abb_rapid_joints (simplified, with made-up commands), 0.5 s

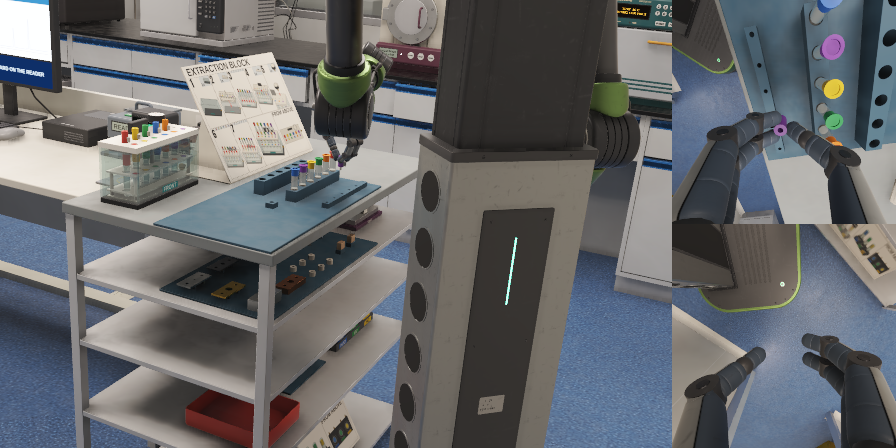R joints 1 -26 85 -1 -99 -1, 151 -224 713, 0 0 -100, 100 0 0, 39, tips 0 -29 145, 12 28 147, -12 28 147. L joints -28 14 89 -34 -81 -122, 555 31 961, 0 0 -100, 86 50 0, 5, tips 0 10 145, 12 -11 146, -12 -11 146. Torso joints 758. Base. Camera -1176 649 1435, 89 -32 -33, -31 -95 7
T_ROB_R: MoveAbsJ [0.8,-26.1,84.7,-0.6,-98.5,-0.7], v10, fine, tool0;
T_ROB_R: g_MoveTo 39.5;
T_ROB_R: Set_thumb [0.0,-28.9,145.2];
T_ROB_R: Set_index [11.5,27.6,146.7];
T_ROB_R: Set_middle [-11.5,27.6,146.7];
T_ROB_L: MoveAbsJ [-28.5,13.9,89.0,-33.7,-80.9,-122.4], v10, fine, tool0;
T_ROB_L: g_MoveTo 4.7;
T_ROB_L: Set_thumb [0.0,10.4,145.4];
T_ROB_L: Set_index [11.5,-11.3,146.3];
T_ROB_L: Set_middle [-11.5,-11.4,146.2];
Set_torso [758.1];
Set_base [0.0,0.0,0.0];

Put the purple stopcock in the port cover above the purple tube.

T_ROB_R: g_MoveTo 39.6;
T_ROB_R: Set_thumb [0.0,-28.7,145.5];
T_ROB_L: MoveAbsJ [-13.5,14.5,97.7,-26.7,-82.2,-139.1], v300, fine, tool0;
T_ROB_L: g_MoveTo 1.5;
T_ROB_L: Set_thumb [0.0,8.9,144.8];
T_ROB_L: Set_index [11.5,-10.0,145.7];
T_ROB_L: Set_middle [-11.5,-10.2,145.7];
Set_base [-0.1,0.0,0.0];
